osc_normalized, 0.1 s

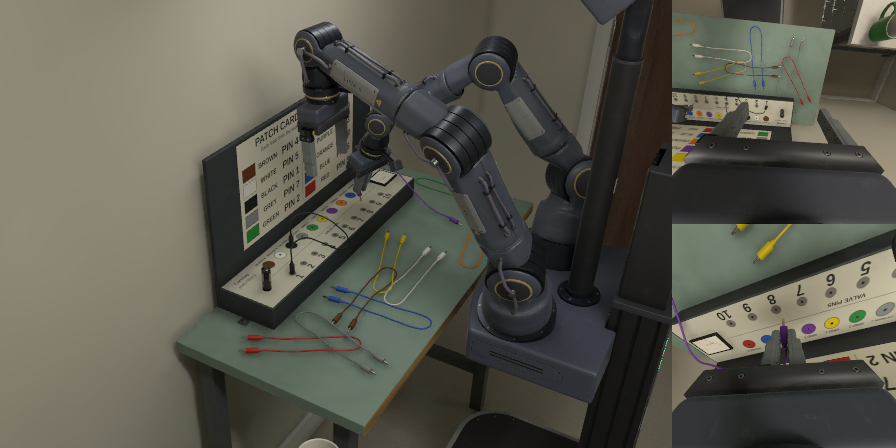R 579 -118 133, 29 -7 -95, 25 97 0, 10. L 434 282 433, -7 -1 -100, 1 100 -1, 100. Base. Camera -249 1397 1110, 43 -73 -53, -86 -51 0

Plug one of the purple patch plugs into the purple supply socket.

[0.087, 0.069, 0.019, -0.015, -0.138, 0.091, 0.99, 0.000, 0.003, -0.001, 0.000, 0.000, 0.000, -0.82, 0.000, 0.000, 0.000]
